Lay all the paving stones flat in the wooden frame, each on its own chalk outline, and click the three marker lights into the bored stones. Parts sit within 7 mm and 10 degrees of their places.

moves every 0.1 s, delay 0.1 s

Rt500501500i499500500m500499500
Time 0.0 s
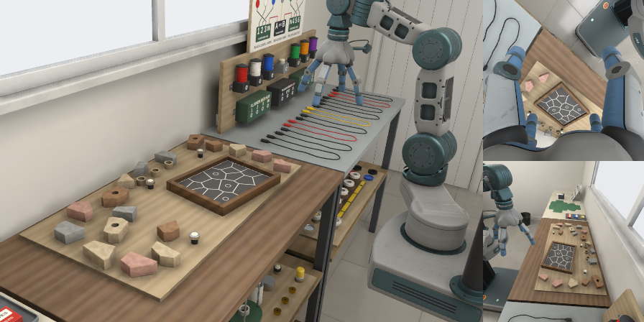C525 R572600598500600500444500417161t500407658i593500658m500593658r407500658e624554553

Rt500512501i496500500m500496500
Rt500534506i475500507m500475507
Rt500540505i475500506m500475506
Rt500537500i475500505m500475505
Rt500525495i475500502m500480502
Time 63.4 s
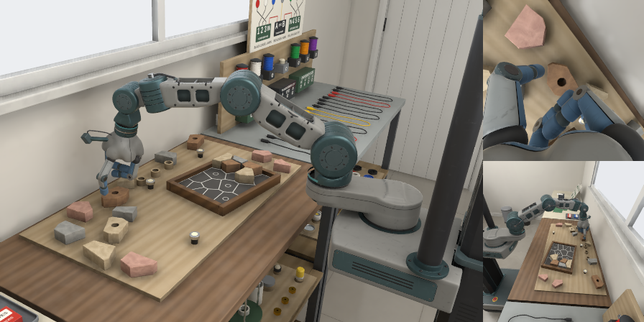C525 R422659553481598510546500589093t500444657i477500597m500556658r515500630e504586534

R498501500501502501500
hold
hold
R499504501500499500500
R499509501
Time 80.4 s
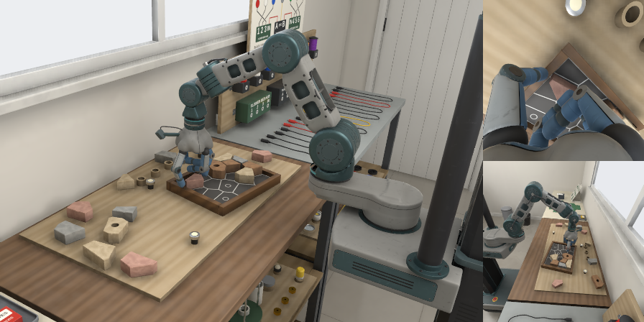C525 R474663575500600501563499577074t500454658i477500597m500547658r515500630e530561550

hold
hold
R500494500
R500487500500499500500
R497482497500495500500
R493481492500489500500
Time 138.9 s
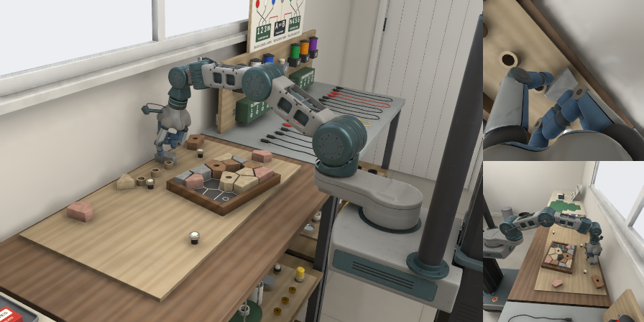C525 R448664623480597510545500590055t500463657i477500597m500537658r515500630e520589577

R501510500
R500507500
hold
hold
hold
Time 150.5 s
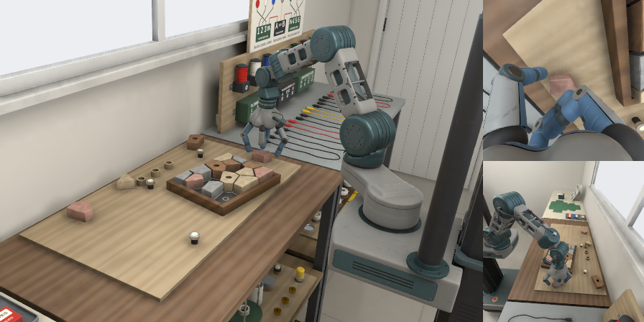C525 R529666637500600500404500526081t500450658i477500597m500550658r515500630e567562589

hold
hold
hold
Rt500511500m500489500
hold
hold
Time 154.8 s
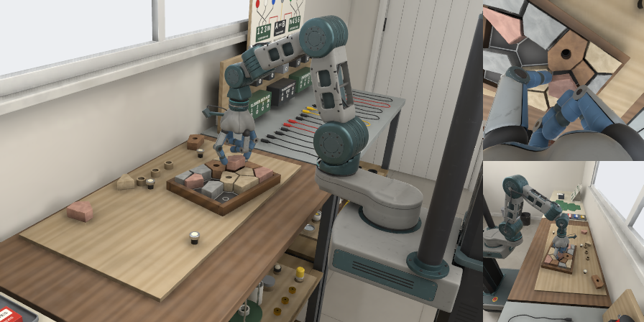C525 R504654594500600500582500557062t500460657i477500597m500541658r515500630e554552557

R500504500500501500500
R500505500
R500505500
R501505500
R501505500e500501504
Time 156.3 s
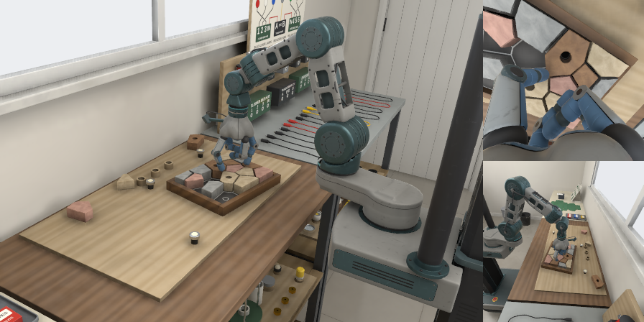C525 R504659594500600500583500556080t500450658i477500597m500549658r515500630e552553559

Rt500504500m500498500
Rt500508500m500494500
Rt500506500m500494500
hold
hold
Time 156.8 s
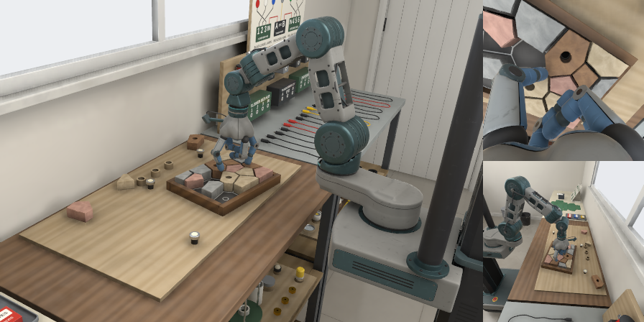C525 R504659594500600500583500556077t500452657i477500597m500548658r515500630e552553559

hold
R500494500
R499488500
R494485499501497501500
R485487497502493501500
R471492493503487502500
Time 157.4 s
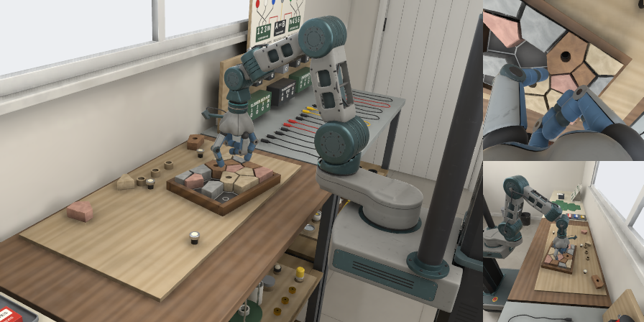C525 R502654594499600501581501558076t500452657i477500597m500548658r515500630e553552557

R459497490504481504500
R451500489505477505500
R448500489505476506500
R447500488505475507500
R447500488504475508500
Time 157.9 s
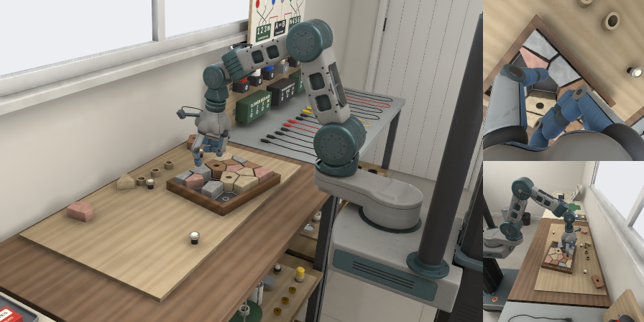C525 R481653589491599506558500582076t500452657i477500597m500548658r515500630e544555555

R447500489503475508500
R447501490502475508500
R447502489502475508500
R447503489501475508500
R446506490500475509500
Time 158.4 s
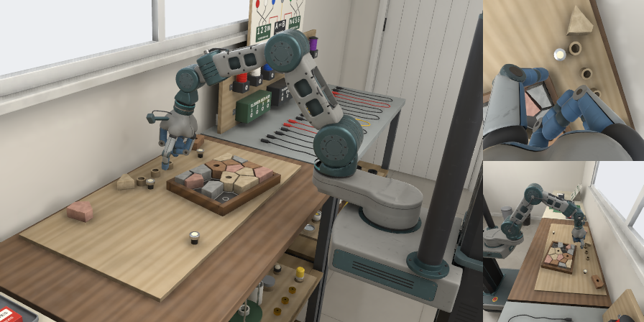C525 R453653583476597504515500599076t500452657i477500597m500548658r515500630e531563557

R448509492499476509500
R454512493499479508500
R463513494499483506500
R474511496499488505500
R485508499499493503500
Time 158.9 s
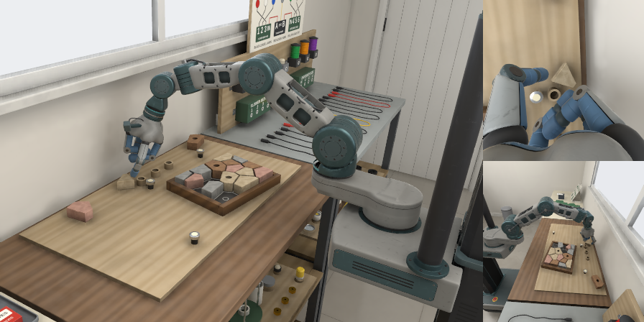C525 R426659578465593490473500596076t500452657i477500597m500548658r515500630e514584563

R493504500499497502500
hold
hold
hold
hold
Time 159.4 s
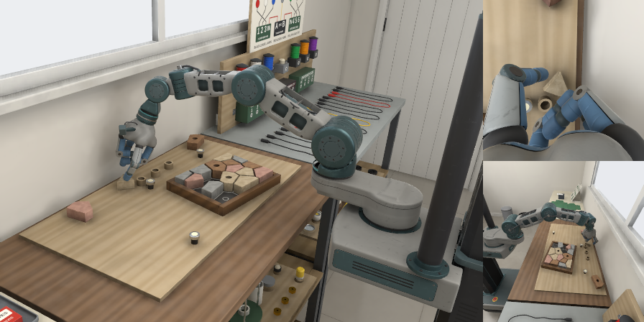C525 R423660577463592488469500595076t500452657i477500597m500548658r515500630e513587564

R500504501
R500509502
R500513502
R500513502
R500510501
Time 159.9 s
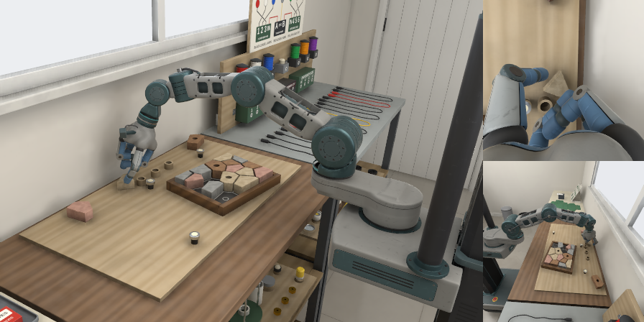C525 R423664578463592488469500595076t500452657i477500597m500548658r515500630e513589564

R500507500
hold
hold
hold
hold
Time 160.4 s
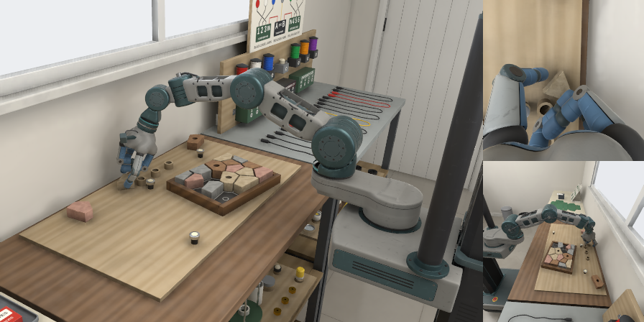C525 R423667578463592488469500595076t500452657i477500597m500548658r515500630e512590564

Rt500517500m500486500
hold
Rm500486500
Rt500506500m500490500
Rt500505500
Rt500506499m500490498
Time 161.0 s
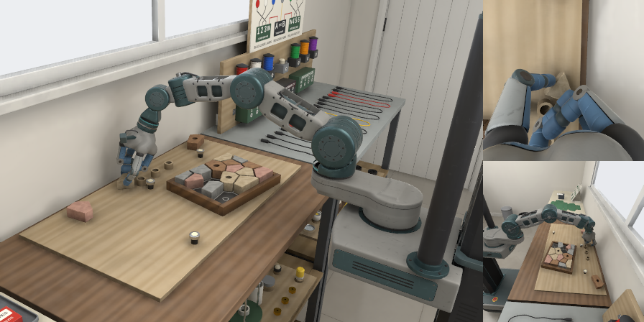C525 R423667578463592488469500595046t500468658i477500597m500533658r515500630e512590564

Rt500507498m500486496
Rt500507497m500482495
Rm500480493
Rt500508496m500479492
Rt500510495m500479491
hold
R500499500
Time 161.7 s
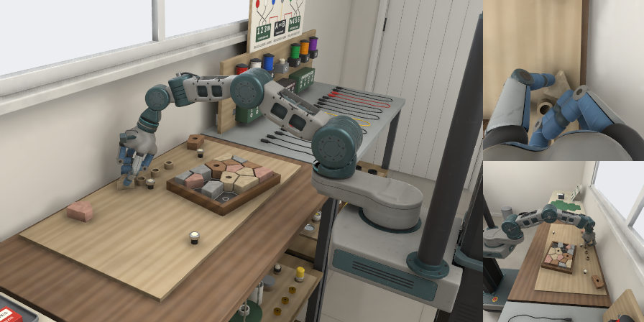C525 R423667578463592488469500595044t500467657i477500597m500529658r515500630e512590564

R500493500
R501485500500501500500
R507477499500504500500
R515473497500507500500
R527473494500513500500
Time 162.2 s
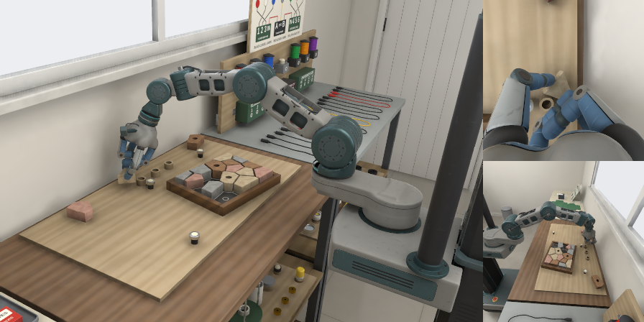C525 R426658578462592490474500597044t500467657i477500597m500529658r515500630e516581563

R539477492500519500500
R548483491500524500500
R553490490500526499500
R555497489500526499500e541468477
R554501488500526499500e538475478
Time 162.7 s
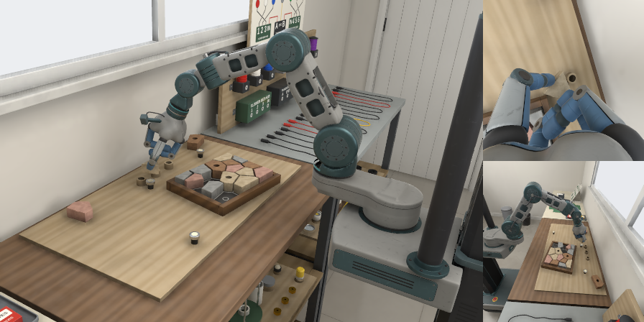C525 R450651573460591506516500599044t500467657i477500597m500529658r515500630e537557551

R554503489500527498500e534481478
R552504489500526498500
R546506490500523499500
R538506492499520499500
R526506494499514499500
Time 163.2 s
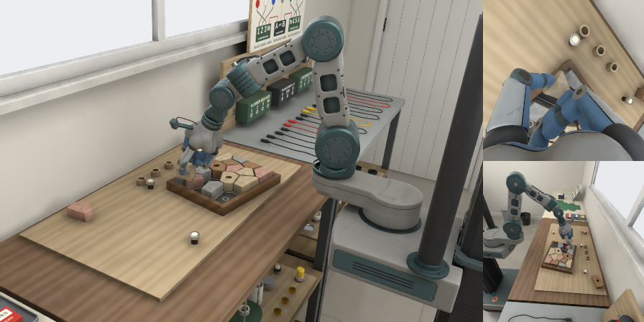C525 R475653569466592522556501583044t500467657i477500597m500529658r515500630e553550541

R516505497500508498500
R508503498500504498500
hold
hold
hold
hold
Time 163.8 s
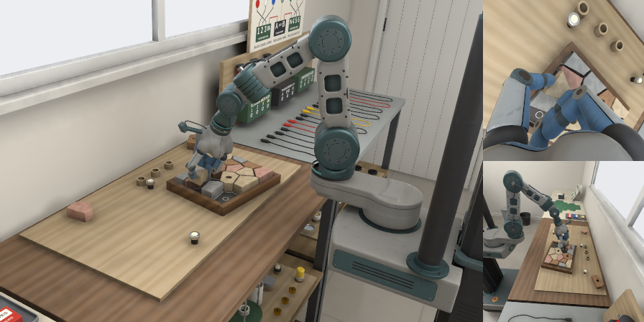C525 R480654568470592524563500578044t500467657i477500597m500529658r515500630e554549539

R499501500
R499503500501501501500
R500504500
R501505500500500500500
R500505500
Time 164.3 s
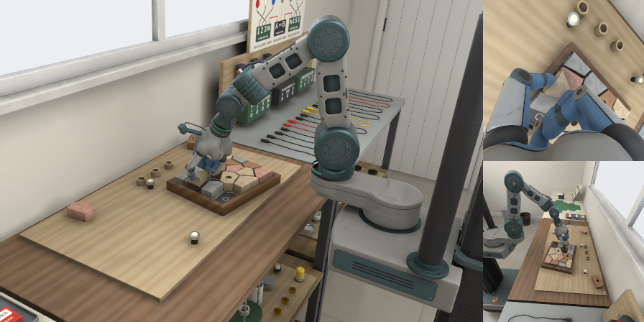C525 R480655568469592525563500577044t500467657i477500597m500529658r515500630e553549539

R500505500
R500505499
R500505500
R500505500
R501505500
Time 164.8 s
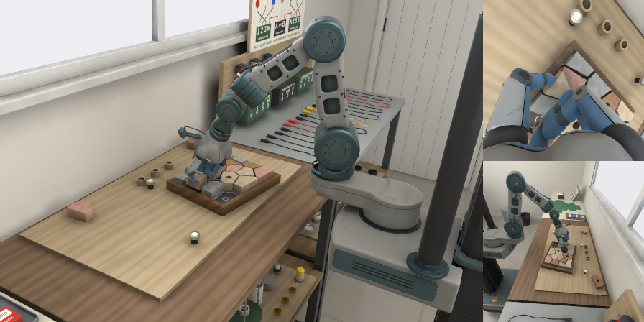C525 R479659568470592525563500578044t500467657i477500597m500529658r515500630e551550539

R501505500
R500505500
R500505500
R500505500
R500505500
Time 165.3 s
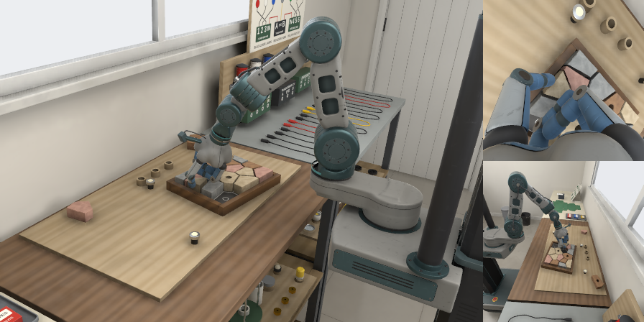C525 R480662568470592525563500578044t500467657i477500597m500529658r515500630e549551540

R500504500
hold
hold
Rt500492500m500511500
R500500500t500470500m500517501
Rt500467501m500517502
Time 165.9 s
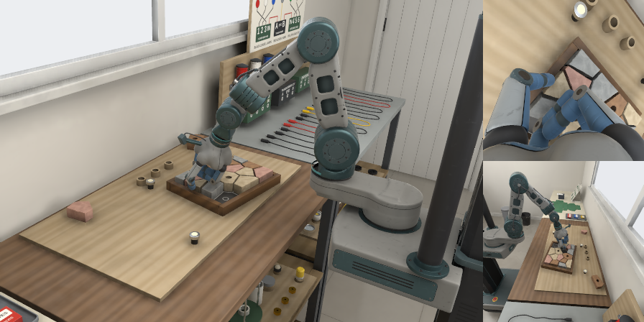C525 R480663568470592525563500578050t500463657i477500597m500532658r515500630e548551540

Rt500471498m500518500
Rt500493499m500516499
Rt500503499m500514498
Rt500506501
hold
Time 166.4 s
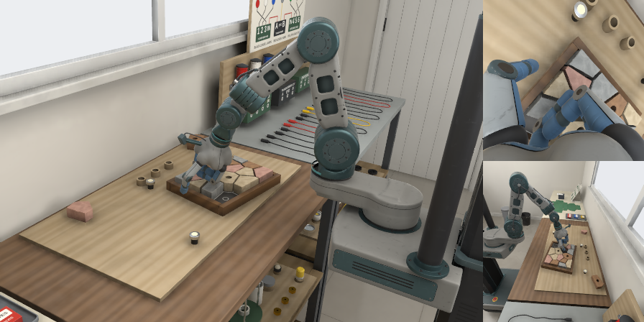C525 R480663568469592525563500578103t500435657i477500597m500557658r515500630e548551540

Rt500502500
Rt500501500
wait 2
R500494500
R500487501
R499482507
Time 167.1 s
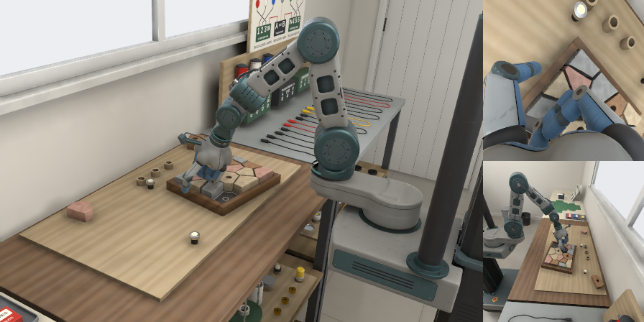C525 R480661568470592525563500578103t500438657i477500597m500560658r515500630e550550539

R498481517
R496484533
R495489547
R494495557500501500500
R493498560
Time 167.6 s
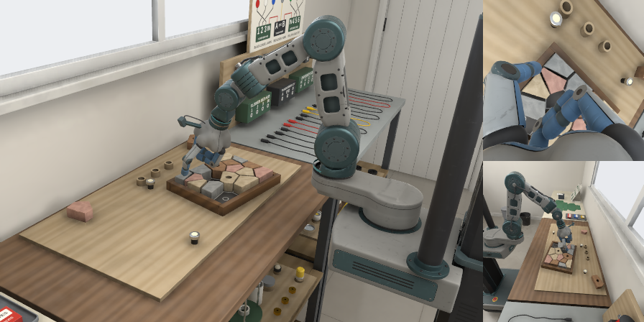C525 R478654580470592525563500578103t500438657i477500597m500560658r515500630e552550545

R493499561
R493500562
R493500561
R493500561
R493501561500501501500
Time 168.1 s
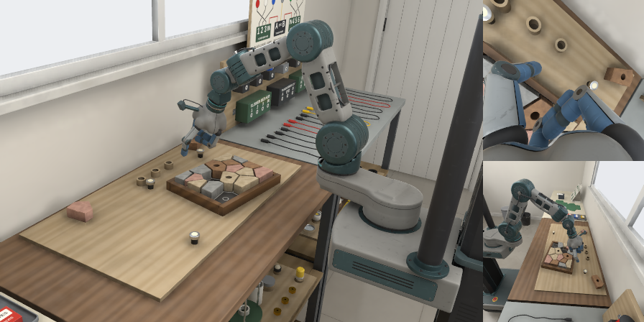C525 R474653616470592525564500577103t500438657i477500597m500560657r515500630e544558566

R493503561
R493506560
R493508559
R493511552
R494512543
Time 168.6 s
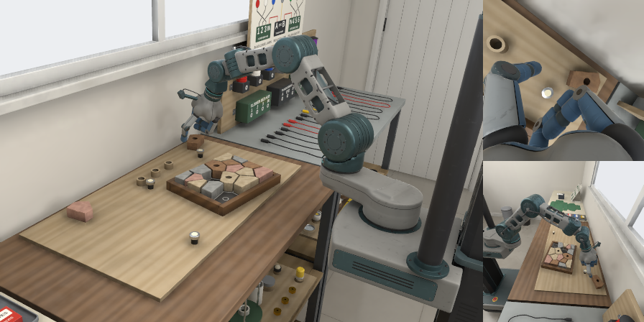C525 R471656645470592524564500577103t500438657i477500597m500560657r515500630e540571582

R496510529501501501500
R497507517
R498503507
R499501502
hold
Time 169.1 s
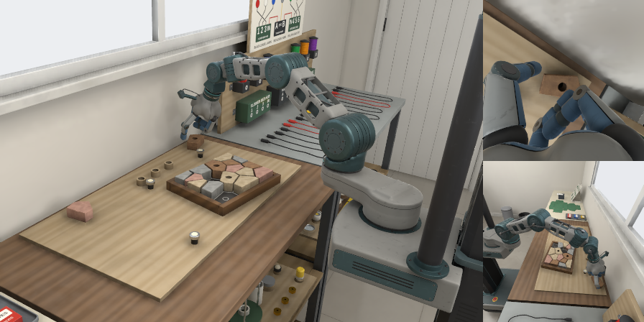C525 R469660659470592525565500576103t500438657i477500597m500560657r515500630e537583592

hold
hold
hold
R500504500
R500509500500501499500
R500513500
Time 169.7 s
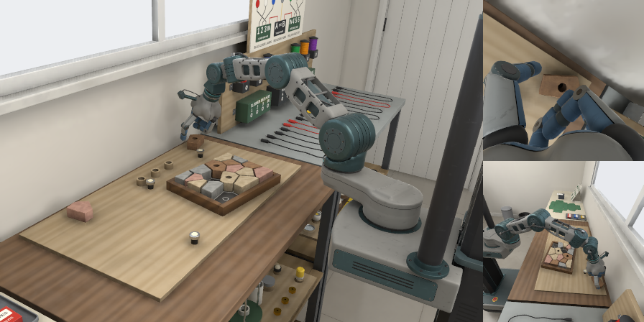C525 R469662659470592525565500576103t500438657i477500597m500560657r515500630e537584592

R499513500
R500510501
R501506501
R501503500
hold
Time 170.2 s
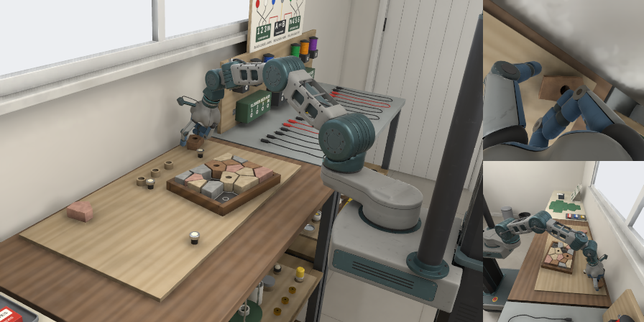C525 R469667659471592526566500576103t500438657i477500597m500560657r515500630e536586592

hold
Rt500511500m500491500
hold
Rt500508500
Rt500503500
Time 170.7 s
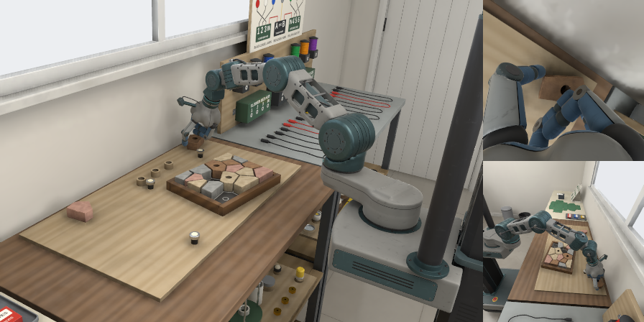C525 R469667659471592526566500575089t500447658i477500597m500554658r515500630e536586592

Rt500504500m500494500
Rt500505499m500492499
Rt500506499m500490498
Rt500507499m500489498
Rm500489498
Rt500502500m500496500
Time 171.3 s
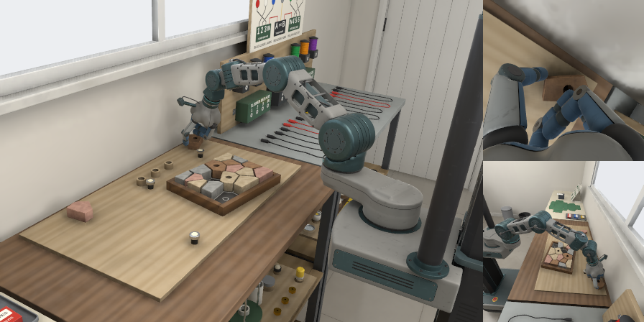C525 R469667659471592526566500575076t500452657i477500597m500546656r515500630e536586592

hold
hold
Rt500508501m500499502
Rt500512500m500499501
Rt500514500
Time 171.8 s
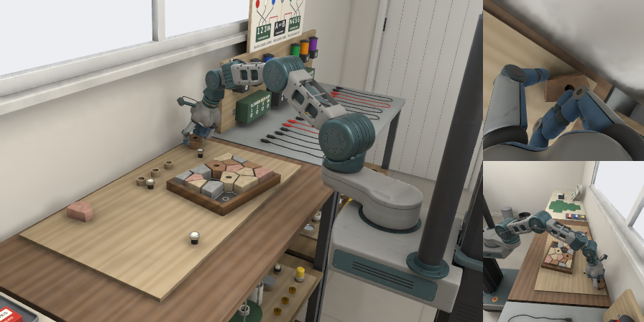C525 R469667659471592526566500576068t500458658i477500597m500544658r515500630e536586592

Rt500511499m500498500
Rt500504500m500497500
Rt500495500m500496500
Rt500486499m500496499
Rt500486499
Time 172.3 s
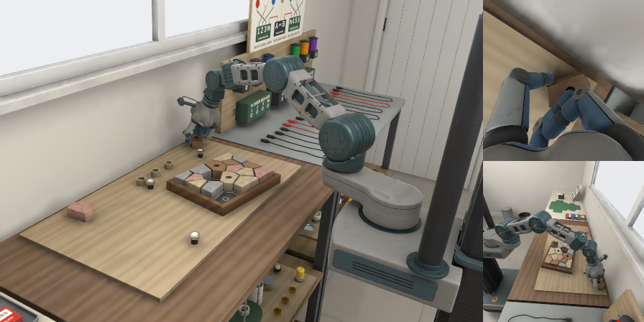C525 R469667659471592526566500575063t500460658i477500597m500542658r515500630e536586592

Rt500495500m500499499
Rt500502500m500501499
Rm500504500
Rm500503500
R500499500
R500494500m500500501
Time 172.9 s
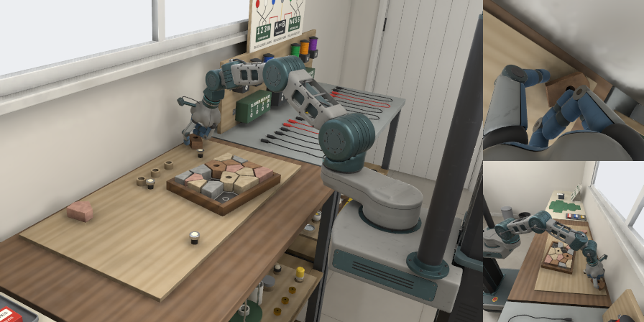C525 R469667659471592526566500575069t500456657i477500597m500543657r515500630e536586592

R500488500500501500500
R499487501501505501500
R499488501501511501500
R498491502502521502500
R497494502503529503500
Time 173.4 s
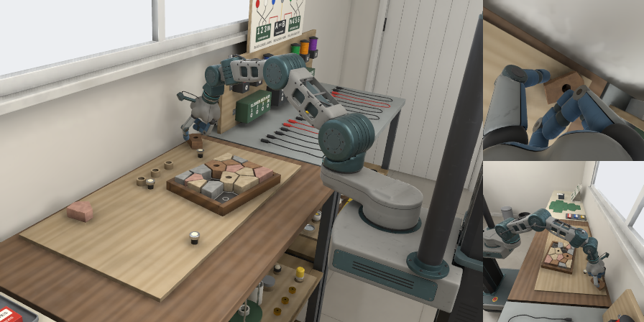C525 R469662660472592529571500570068t500456657i477500597m500543658r515500630e535584590

R497497502504530502500
R497500502504528501500
R498501502503521501500
R498501501503513500500
hold
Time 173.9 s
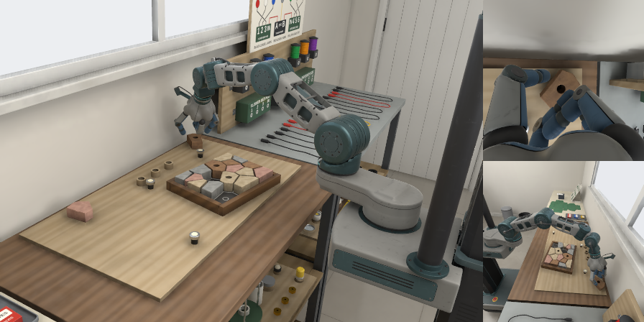C525 R468660662487589544596501527068t500456657i477500597m500543658r515500630e525588583

hold
R500500500500500500500
hold
hold
R501504501
R502509501
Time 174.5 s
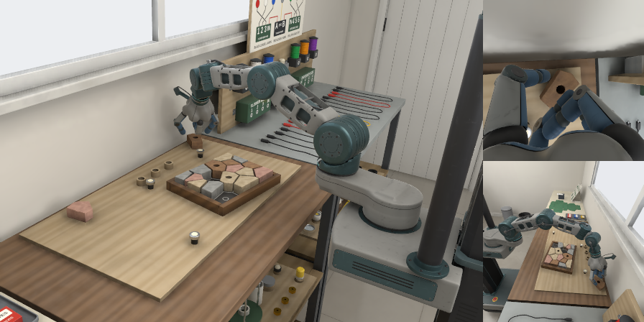C525 R468660662488588545597500525068t500456657i477500597m500543658r515500630e524589582

R502513501
R501514501
R501511500
R501507500
hold
